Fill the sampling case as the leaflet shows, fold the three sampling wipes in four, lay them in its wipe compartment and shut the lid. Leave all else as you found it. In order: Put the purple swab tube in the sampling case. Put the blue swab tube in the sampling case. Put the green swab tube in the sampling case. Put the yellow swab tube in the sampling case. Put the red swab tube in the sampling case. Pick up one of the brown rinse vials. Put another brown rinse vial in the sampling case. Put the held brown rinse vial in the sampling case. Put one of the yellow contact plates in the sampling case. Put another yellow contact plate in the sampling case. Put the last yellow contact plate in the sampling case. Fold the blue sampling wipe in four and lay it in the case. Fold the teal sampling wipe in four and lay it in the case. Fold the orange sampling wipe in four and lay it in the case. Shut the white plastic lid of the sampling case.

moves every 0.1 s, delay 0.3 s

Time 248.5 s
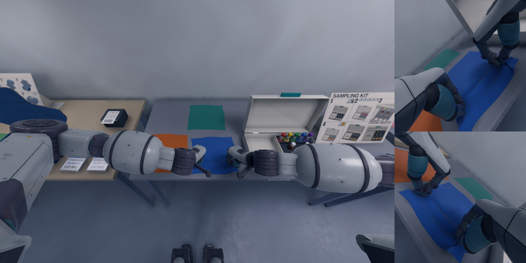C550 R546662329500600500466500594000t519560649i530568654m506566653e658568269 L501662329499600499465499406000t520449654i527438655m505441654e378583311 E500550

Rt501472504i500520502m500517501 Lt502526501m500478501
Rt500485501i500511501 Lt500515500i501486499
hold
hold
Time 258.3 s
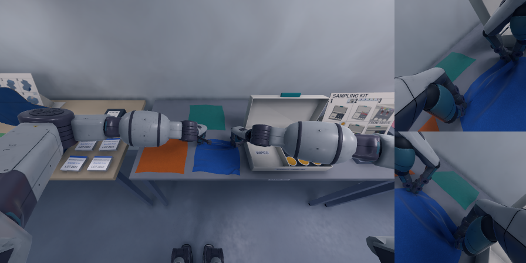C550 R556663362500600501480499598000t520547653i531561654m506562654e653567279 L504663366500600501466501406000t521450653i531440654m506440654e385578318 E500550

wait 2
L500503501
R500502502 L499502501
R500499503 L499499502
R500496504 L499496504
R500493505 L500493504
R500492505 L500492503
R500491505 L499491503
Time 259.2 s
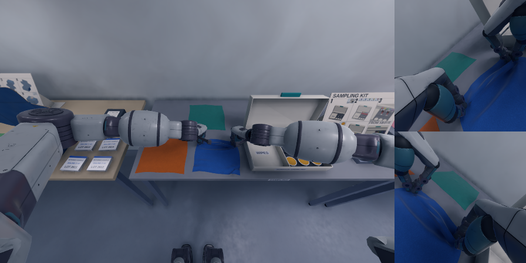C550 R555662363500600501480499598000t520547653i531561654m506562654e653566279 L504662366500600501466501406000t521450653i531440654m506441654e384577318 E500550

R499491505 L499491504
R499492506 L500491505
R499492505 L500492505
R500493505 L499493504
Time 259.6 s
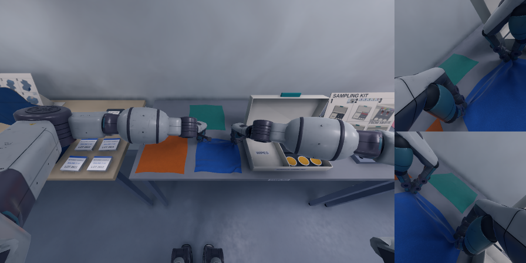C550 R555658365500600502480498598000t520547653i531561654m506562654e653565280 L504658368500600501466501406000t521450653i531440654m506441654e384575319 E500550

R500494504 L499494502
R500496502 L500496501e500495502
R500497501 L500498501
R500499501
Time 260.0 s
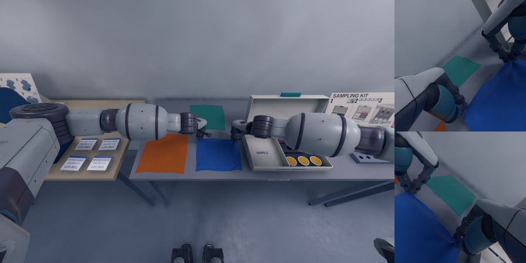C550 R555654367500600502480499598000t520547653i531561654m506562654e653564281 L504655370500600501466501406000t521450653i531440654m506441654e384574319 E500550

hold
hold
hold
hold
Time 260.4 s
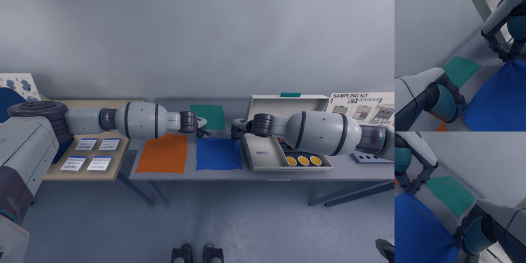C550 R555653368500600502480499598000t520547653i531561654m506562654e653563281 L504654370500600501466501406000t521450653i531440654m506441654e384572319 E500550

hold
R500501500
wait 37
R500497500 L500497500
R499494501 L499493501
R498488502 L498487501
R498483502e501490502 L498483501
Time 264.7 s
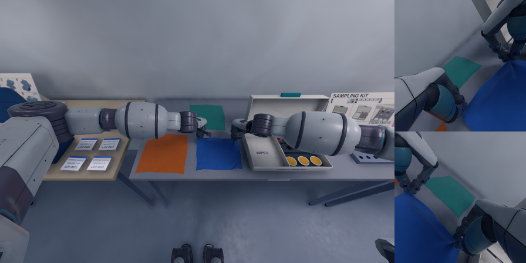C550 R555653368500600501480499598000t520547653i531561654m506562654e653563281 L504654370500600501466501406000t521450653i531440654m506441654e384572319 E500550

R497477502 L497478501
R497474503 L497474502e495483501
R497473503 L497472502e495481502
R497473504 L497472502e495483501
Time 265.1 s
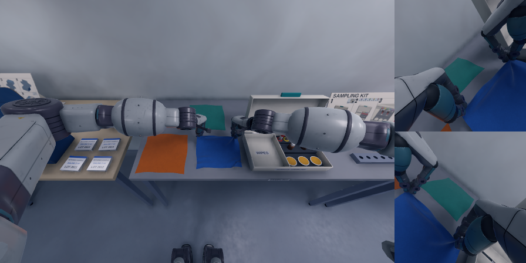C550 R554646369500600502480498598000t520547653i531561654m506562654e653560281 L503647370500600501466501406000t521450653i531440654m506441654e382569319 E500550

R498474503 L497474502499500500500e495485500
R498472505 L497472503e496484501
R498472504 L498472503e497484501
R498474504 L498474503e497485501
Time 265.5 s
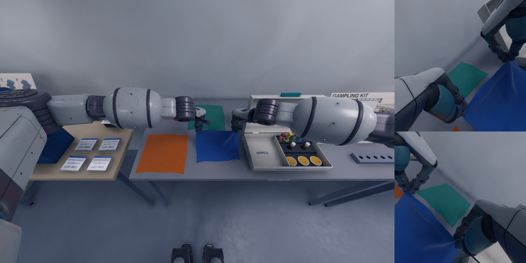C550 R553634370500600502480498598000t520547653i531561654m506562654e653555282 L501635371500600501466501406000t521450653i531440654m506441654e380561320 E500550

R499472505 L499472504e498484501
R499474504 L499473503e498485501
R499472505 L499472503e499485501
R499473505 L500473504e499485501
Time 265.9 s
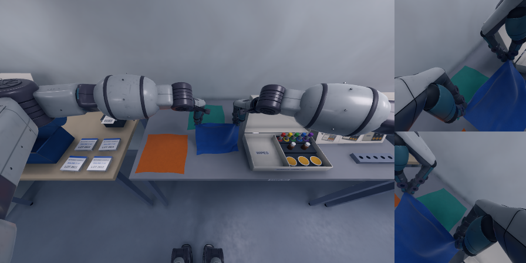C550 R552622372500600502480498598000t520547653i531561654m506562654e654551283 L500623373500600500466501406000t521450653i531440654m506441654e378555320 E500550

R500476505 L500476504e500487501
R500480504 L500480503e499489501
R500486503 L500486502e499492500
R500492501 L500492501e499495500
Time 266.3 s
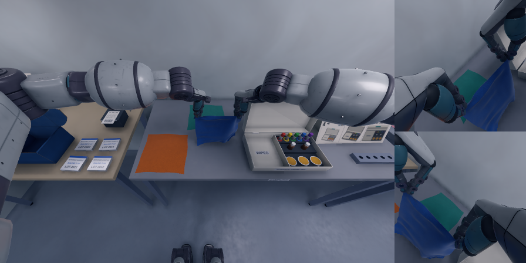C550 R552611374500600502480498598000t520547653i531561654m506562654e654546283 L500611374500600500466500406000t521450653i531440654m506441654e378548321 E500550

L500495501
hold
hold
hold
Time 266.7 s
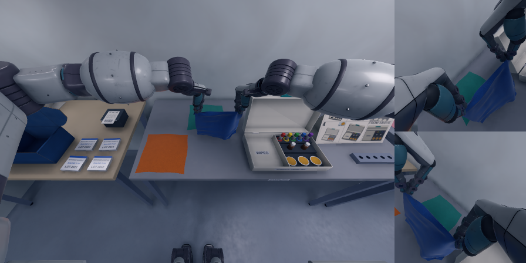C550 R552606375500600501480499598000t520547653i531561654m506562654e653545284 L500607375500600500466500406000t521450653i531440654m506441654e378546321 E500550

hold
hold
hold
hold
